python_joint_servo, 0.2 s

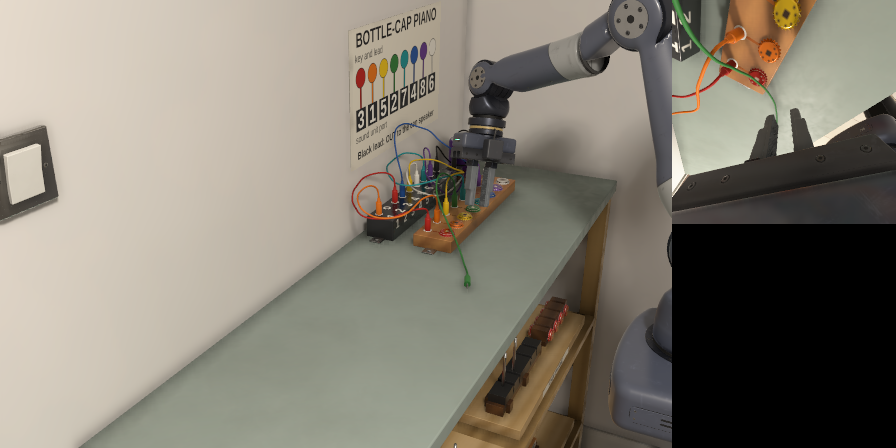R joints 23 31 80 18 80 15, 478 -104 922, -4 36 -93, -69 -69 -23, 20. Torso joints 398. Base. Camera 30 1211 1467, 46 -80 -40, -87 -49 -2
arm.servo_j([0.406, 0.545, 1.396, 0.321, 1.403, 0.262])
arm.gripper.move(0.020)
torso.move(0.398)
base.move(0.000, 0.000, 0.000)

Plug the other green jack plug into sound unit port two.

arm.servo_j([0.381, 0.584, 1.381, 0.376, 1.487, 0.382])
